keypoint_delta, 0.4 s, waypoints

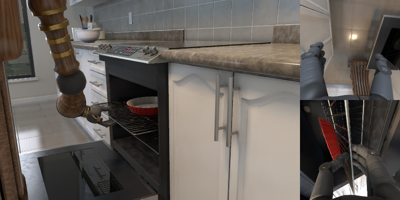R -200 416 1336, 74 42 53, -38 91 -19, 1, tips 0 -10 144, 23 7 146, 0 8 146, -23 10 146. L -1025 187 1181, 0 100 0, 89 0 46, 126, tips 0 76 145, 23 -74 147, 0 -74 147, -23 -74 147. Camera 975, -1 24 97, 100 3 0

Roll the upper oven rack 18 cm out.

R469500485497505499500497500t500521489i500487494m500488495r500490496 L500500500
